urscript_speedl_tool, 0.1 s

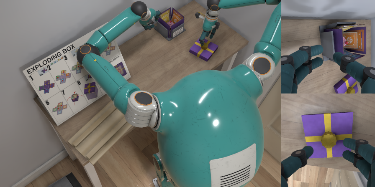R 324 1152 1027, 1 100 0, 61 -1 79, 48, tips 0 -33 145, 12 32 146, -12 32 147. L 62 1101 1096, 30 81 51, 74 -53 41, 15, tips 0 17 145, 12 -16 147, -12 -16 147. Base. Camera 2021, 0 85 52, 100 0 0

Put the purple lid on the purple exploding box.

speedl(in_tool([-0.001, -0.001, 0.083, 0.00, 0.00, 0.00]), a=5) # right
rq_move(158) # right
set_thumb([0.000, 0.000, 0.000]) # right
set_index([0.000, 0.000, 0.000]) # right
set_middle([0.000, 0.000, 0.000]) # right
speedl(in_tool([0.000, 0.000, 0.000, 0.00, 0.00, 0.00]), a=5) # left
rq_move(223) # left
set_thumb([0.000, 0.000, 0.000]) # left
set_index([0.000, 0.000, 0.000]) # left
set_middle([0.000, 0.000, 0.000]) # left
set_base([0.000, 0.000, 0.00])
